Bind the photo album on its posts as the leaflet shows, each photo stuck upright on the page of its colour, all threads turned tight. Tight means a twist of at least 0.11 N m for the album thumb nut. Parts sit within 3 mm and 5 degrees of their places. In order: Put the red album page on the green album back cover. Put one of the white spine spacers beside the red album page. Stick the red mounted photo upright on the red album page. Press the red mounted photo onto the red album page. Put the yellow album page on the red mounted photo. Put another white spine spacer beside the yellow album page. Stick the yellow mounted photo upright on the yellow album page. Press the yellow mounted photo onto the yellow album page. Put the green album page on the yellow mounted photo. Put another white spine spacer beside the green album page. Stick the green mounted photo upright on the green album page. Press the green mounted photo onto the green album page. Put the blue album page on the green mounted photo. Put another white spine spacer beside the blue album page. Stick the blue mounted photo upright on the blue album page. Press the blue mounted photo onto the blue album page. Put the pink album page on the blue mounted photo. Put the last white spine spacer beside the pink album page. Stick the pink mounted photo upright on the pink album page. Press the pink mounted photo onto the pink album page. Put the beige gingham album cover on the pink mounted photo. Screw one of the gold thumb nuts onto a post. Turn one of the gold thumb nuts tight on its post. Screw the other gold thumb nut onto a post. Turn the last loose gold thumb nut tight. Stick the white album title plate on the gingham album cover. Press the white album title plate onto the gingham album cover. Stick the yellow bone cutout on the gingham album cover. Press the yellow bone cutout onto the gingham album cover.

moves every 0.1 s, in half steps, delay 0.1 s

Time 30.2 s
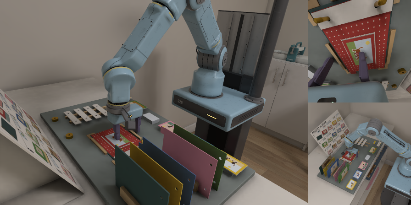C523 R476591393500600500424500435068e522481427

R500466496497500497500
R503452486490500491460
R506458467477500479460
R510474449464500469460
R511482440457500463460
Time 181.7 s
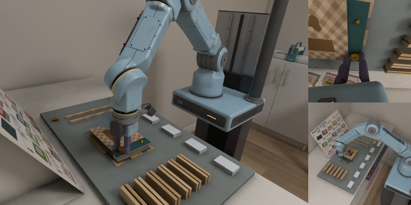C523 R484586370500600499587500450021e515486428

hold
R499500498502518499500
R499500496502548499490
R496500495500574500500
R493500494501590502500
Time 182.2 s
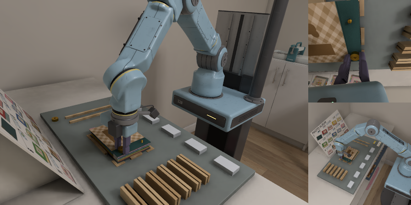C523 R483586370500600500566500425021e517486426

R491500495501598502500
R492500497500600500500
R491500499500598500500
R491500499500600500500
R492500501500600500500
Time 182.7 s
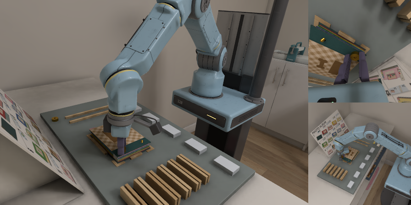C523 R481587369500600500477500403021e524488420

R493500503500600500500
R493500505500592500500
R493500505500580500500
R495500504500566500500
R497500503500554500500
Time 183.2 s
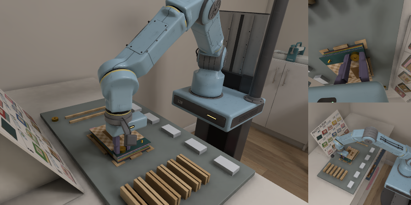C523 R479587370500600500414501449021e530490415

R499500503500538500500
R499500503500526500500
R499500503500516500500
hold
hold
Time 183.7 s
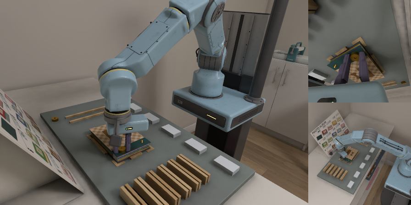C523 R479587371500600500405501468021e532491414

R501500502500502500510
R500500500500502500508
hold
hold
R500498500
R497488499
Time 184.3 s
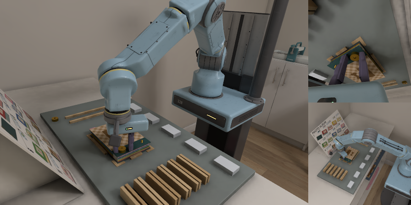C523 R479587371500600500405501469029e532491414

R492476501500496500500
R481468512500482500500
R467466526500466500500
R444480544500444500500
R426498557500422500500
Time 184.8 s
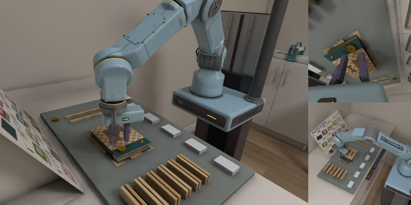C523 R473579374500600500412500452029e526487420

R414506566500412500500
R413506567500410500503
R413506567500406500500
R414506566500406500500
R419506562500410500500
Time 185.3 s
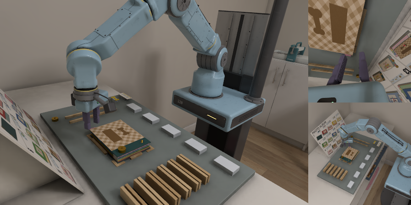C523 R450581392500600500479500402032e505488435

R421506562501410502500
R425508560500412500500
R427506559500414500500
R430508556500418500500
R439508548500428500500
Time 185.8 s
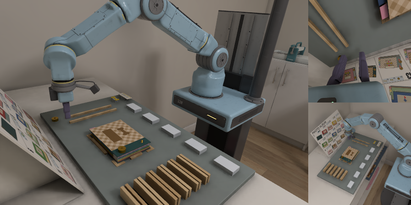C523 R428583409500600500559500419032e489496450

R450510537498442501500
R468518523498464501500
R485520512501482502500
R495512504
hold
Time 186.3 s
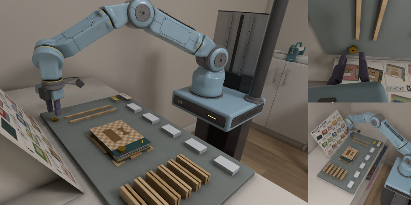C523 R419586416500600500585500447032e483502455

hold
hold
R500518500
R498532501
R497532503
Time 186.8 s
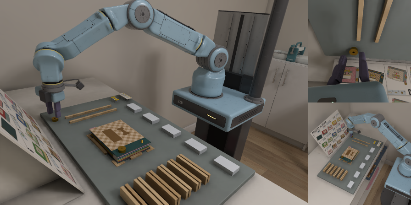C523 R419590416500600500585500447032e482503454

R495518504
R496510501
R498504501
hold
R500498500500500500486
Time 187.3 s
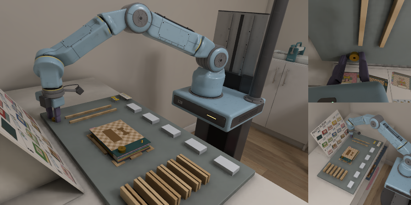C523 R418593417499600500585500447032e481505454

hold
hold
hold
R500500500500500500493
hold
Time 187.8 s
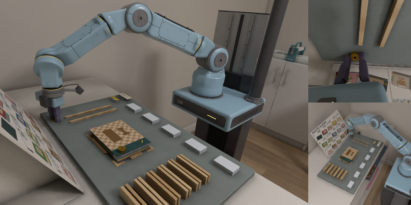C523 R418593417500600500585500447021e481505454

hold
hold
R500482500
R504462499500496500500
R519452493500478500500
R538456483499456498500
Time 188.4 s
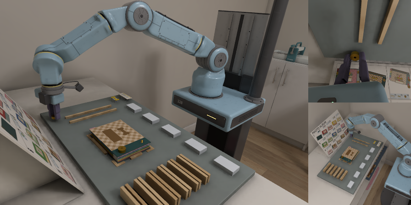C523 R419587417499600500587501450021e483500455

R559470474499432498500
R572486469500414500500
R580496464500402500500e520460512
R584496462500400500500
R584494462500400500500
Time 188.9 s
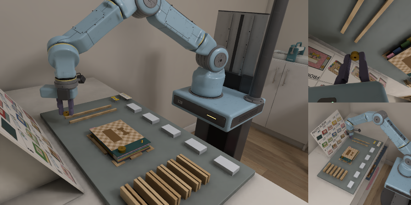C523 R437582409500600500597500523021e489489457

R586494462500398500500
R587496463500400500500
R585496464499400498500
R584494462499400498500
R584496462500400500500
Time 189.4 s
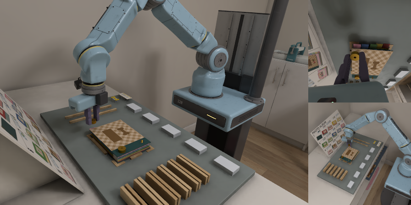C523 R461580398500600499535501594021e494482457

R584496462500400500500
R584494462499400498500
R581496466499404498500
R572498469500414500500
R558500473500430500500
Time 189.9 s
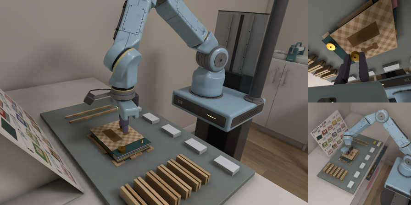C523 R484579388500600499445501584021e498481454

R546504480500446500500
R528514489500466500500
R515522494500484500500
R506518498502494499500
hold
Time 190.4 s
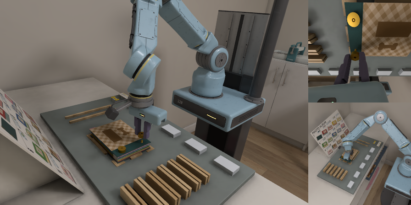C523 R493582384500600500419501558021e498483450

hold
hold
R498502501
R498506501
R500508500
R500508500
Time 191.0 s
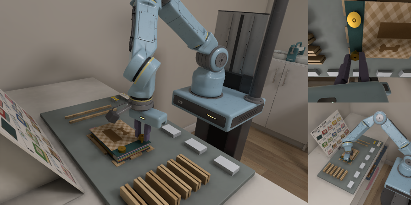C523 R492583384501600500419500558021e497484450

R500508500
R500510500
hold
R500504500498500501500
hold
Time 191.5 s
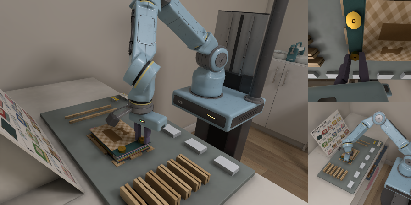C523 R492585384500600500419500558021e497484449

hold
R503502501500534500500
R506502504500568500500
R509502505500590500500e532478483
R509502505500602500500e539476478
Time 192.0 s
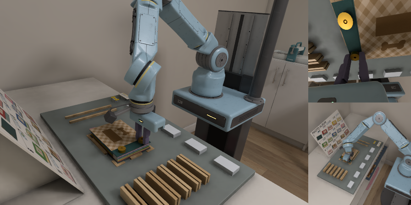C523 R493586385500600499443501582021e501481448

R510502503500606500500e536480477
R511502500500606500500
R510502498500610500500
R509502496500610500500
R509502494500612500500
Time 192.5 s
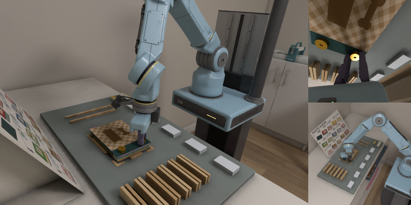C523 R496586385500600499540501591021e511477442

R508502493500612500500
R505502491500612500500
R504502490500612500500
R503502490500612500500
R500502489500612500500
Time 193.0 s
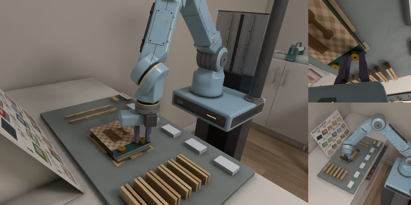C523 R497586383499600499600501508021e521475434

R496502491500612500500
R496502491499614498500
R493502492499614498500
R491502495500612500500
R492502497500612500500
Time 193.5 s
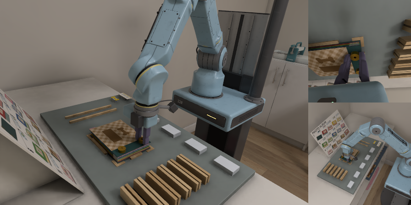C523 R496586381500600500555500416021e530476427

R490502497500612500500
R489502500500612500500
R490502502500610500500
R491502506500612500500
R492502507500612500500
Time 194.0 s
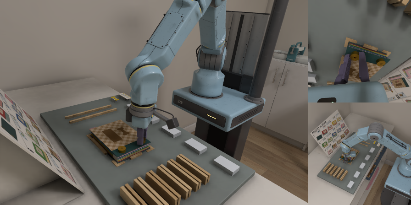C523 R493586381500600501453500412021e539479420

R495502509500612500500
R495502509500612500500
R497502510500612500500
R500502511500610500500
R502502510500612500500
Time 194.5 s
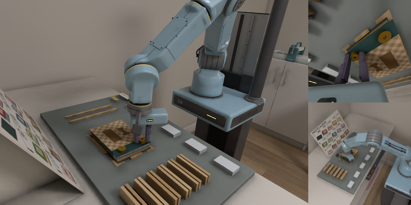C523 R492586383500600501400500500021e549484413

R504502509500612500500
R506502509500610500500
R507502508500612500500
R509502505500600500500
R508502503500584500510
